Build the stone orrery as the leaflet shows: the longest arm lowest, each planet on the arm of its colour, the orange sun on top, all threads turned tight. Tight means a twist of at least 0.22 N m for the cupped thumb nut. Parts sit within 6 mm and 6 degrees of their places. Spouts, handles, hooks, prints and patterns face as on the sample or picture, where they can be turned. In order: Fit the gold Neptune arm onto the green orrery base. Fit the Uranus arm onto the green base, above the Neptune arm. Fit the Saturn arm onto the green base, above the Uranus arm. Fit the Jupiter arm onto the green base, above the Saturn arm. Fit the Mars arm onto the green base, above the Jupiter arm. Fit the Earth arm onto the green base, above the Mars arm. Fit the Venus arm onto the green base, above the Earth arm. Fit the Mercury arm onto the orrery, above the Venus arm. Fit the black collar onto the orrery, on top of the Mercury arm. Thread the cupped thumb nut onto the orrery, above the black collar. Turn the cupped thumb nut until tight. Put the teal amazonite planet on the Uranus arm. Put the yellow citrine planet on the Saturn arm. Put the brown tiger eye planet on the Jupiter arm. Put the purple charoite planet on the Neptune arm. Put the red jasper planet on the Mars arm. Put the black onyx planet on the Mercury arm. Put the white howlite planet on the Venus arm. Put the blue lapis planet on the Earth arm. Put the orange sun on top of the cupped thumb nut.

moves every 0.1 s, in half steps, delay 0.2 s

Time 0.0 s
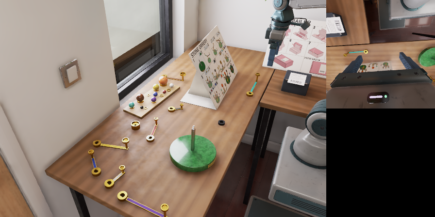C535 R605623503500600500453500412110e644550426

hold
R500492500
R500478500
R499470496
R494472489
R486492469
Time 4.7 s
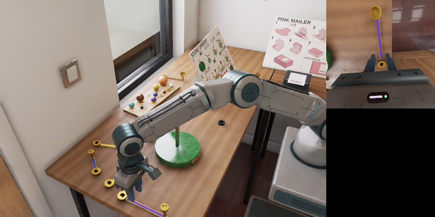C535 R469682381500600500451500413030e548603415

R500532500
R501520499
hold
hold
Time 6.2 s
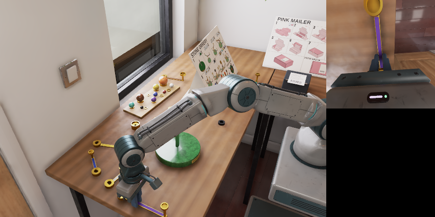C535 R470686381501600500453501412011e548603415

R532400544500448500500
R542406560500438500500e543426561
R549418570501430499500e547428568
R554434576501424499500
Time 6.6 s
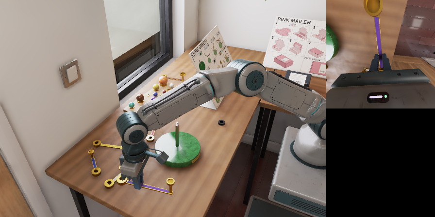C535 R474666388500600500481500402011e556589424

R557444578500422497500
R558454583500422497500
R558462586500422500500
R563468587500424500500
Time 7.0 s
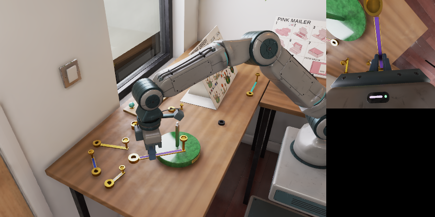C535 R486652404500600500536500407011e568575438

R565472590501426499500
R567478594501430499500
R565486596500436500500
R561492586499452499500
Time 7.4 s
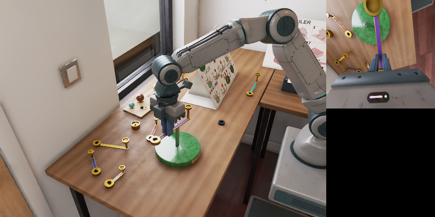C535 R499646424500600500580500440011e584565450

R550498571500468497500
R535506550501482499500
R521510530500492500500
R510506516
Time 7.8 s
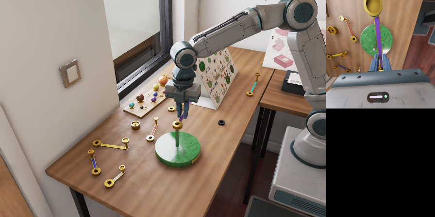C535 R511645441501600499595499468011e595560454

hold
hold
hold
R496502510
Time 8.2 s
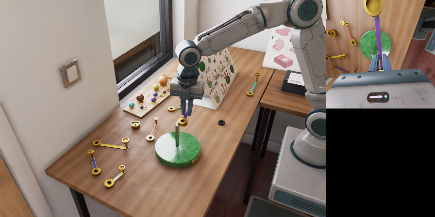C535 R513646444500600499595499470011e596560455

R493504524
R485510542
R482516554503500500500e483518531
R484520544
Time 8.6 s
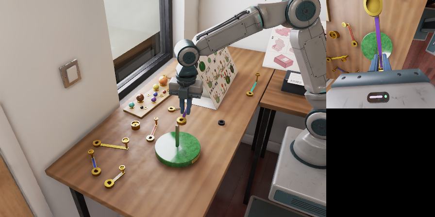C535 R511647448500600499595499470011e595561457

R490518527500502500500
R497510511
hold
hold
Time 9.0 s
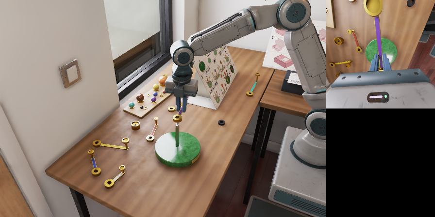C535 R509651455501600500595499469011e592564461

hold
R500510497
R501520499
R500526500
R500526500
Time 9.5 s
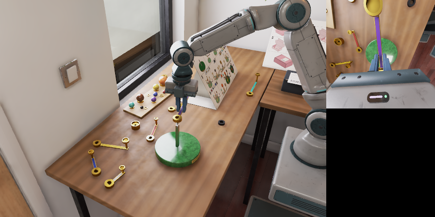C535 R509652455501600500595499469011e592564462

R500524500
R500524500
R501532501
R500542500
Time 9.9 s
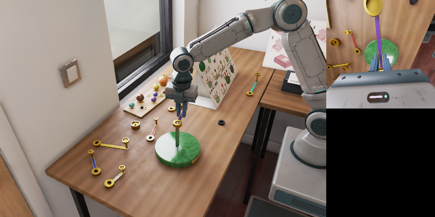C535 R509657455501600500595499469011e590565463

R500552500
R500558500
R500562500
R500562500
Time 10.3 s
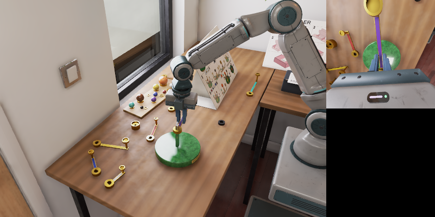C535 R509667455501600500595499469011e586568465

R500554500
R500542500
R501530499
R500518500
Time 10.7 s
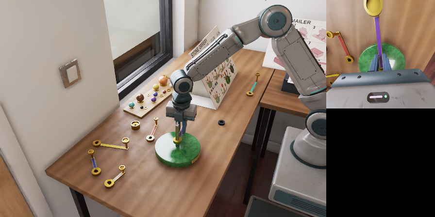C535 R509680455501600500595499469011e581573467

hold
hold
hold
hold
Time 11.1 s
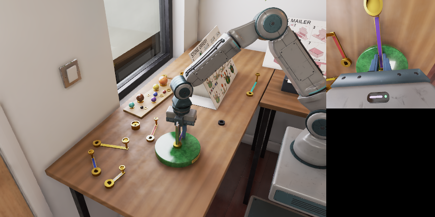C535 R509683455501600500595499469011e580573467

R500500500500500500512
hold
hold
hold
R500498500
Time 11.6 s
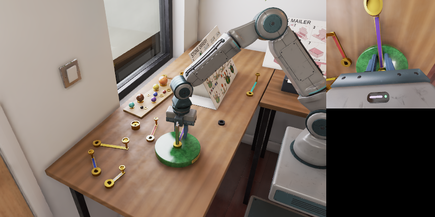C535 R509683455501600500595499469023e580573467

R500486500
R501470501
R507450504500504500500
R517434509500512500500
R542434526500528500500
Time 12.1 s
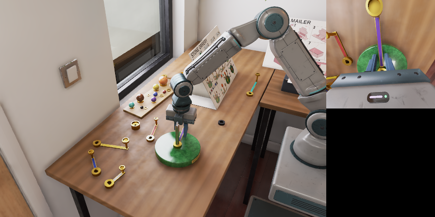C535 R509679455501600500595499469023e583571466

R570442543500544500507
R587458560500558500500
R593472566500568500500
R591486568500576500500
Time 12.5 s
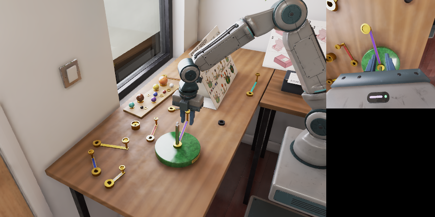C535 R520666462500600500584500446030e598561461

R587492566500578500500
R583498567500580500500
R578502566500582500500
R576506566499582499500
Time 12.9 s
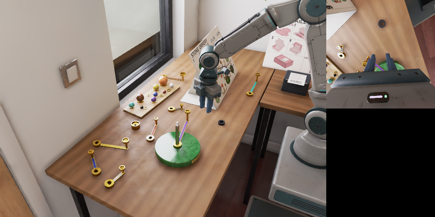C535 R539663476500600500543500410030e611555454

R573508566499584499500
R571508567500584500500
R570508566500584500500
R569510567501584499500
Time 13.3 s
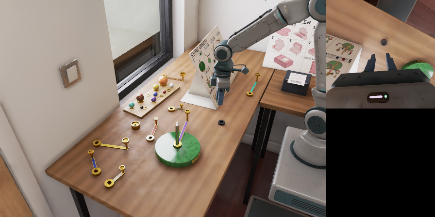C535 R555664491500600499481499402030e616553453

R567512569501584499500
R568512570500584500500
R568512573500584500500
R567514574500584500500
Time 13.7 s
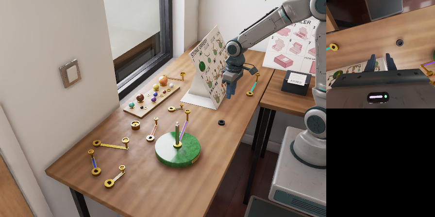C535 R570666506500600500427500432030e618554455

R567514577500582500500e508512540
R570512580500578500500
R571512584500576500500
R571514587501570499500
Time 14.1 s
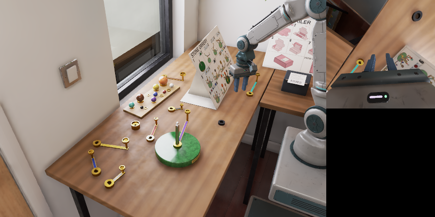C535 R584669522500600499401500487030e619556463

R570514586501564499500
R563512579500550500500
R553510566500536500500
R538510547501522499500
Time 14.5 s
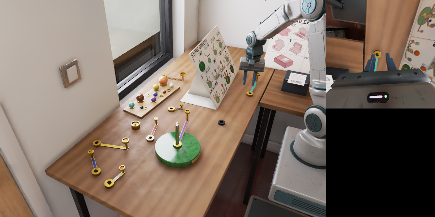C535 R599672540500600499407500537030e620561474

R522508529501514499500
R507504513
R503502503
hold
